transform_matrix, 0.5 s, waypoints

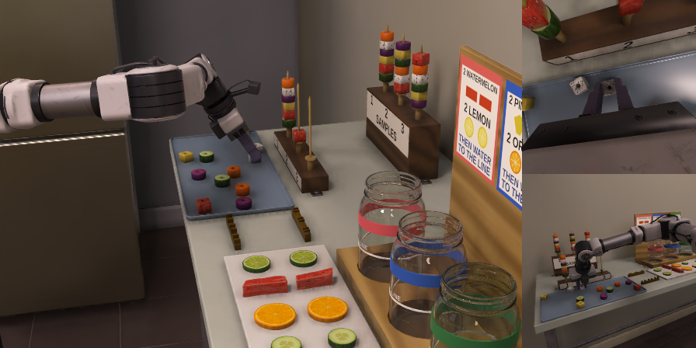R 724 321 25, 49 12 -86, 24 -97 0, 23. Base. Camera 839 -1265 643, -6 92 -39, 100 5 -4
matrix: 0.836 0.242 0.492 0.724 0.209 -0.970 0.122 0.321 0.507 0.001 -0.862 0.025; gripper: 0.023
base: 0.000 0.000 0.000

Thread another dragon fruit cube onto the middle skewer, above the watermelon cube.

matrix: 0.838 0.242 0.490 0.726 0.209 -0.970 0.121 0.321 0.505 0.001 -0.863 0.059; gripper: 0.017
